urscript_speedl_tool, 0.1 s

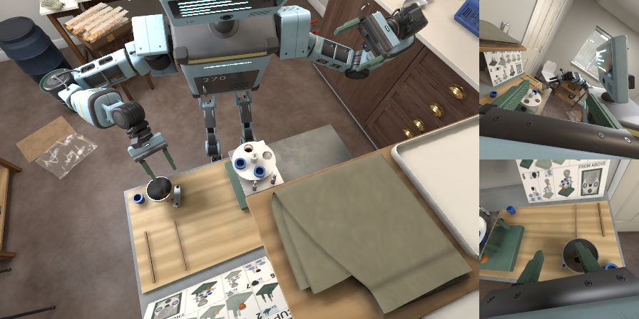R -258 706 322, 39 71 -59, -83 0 -55, 62. L 304 426 568, -89 7 -46, -46 -31 83, 110. Base. Camera 900, 0 89 46, 100 0 0

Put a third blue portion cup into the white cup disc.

speedl(in_tool([-0.103, 0.215, -0.007, -0.47, 0.01, 0.42]), a=5) # right
rq_move(112) # right
speedl(in_tool([0.000, 0.000, 0.000, 0.00, 0.00, 0.00]), a=5) # left
rq_move(0) # left
set_base([0.000, 0.000, 0.00])
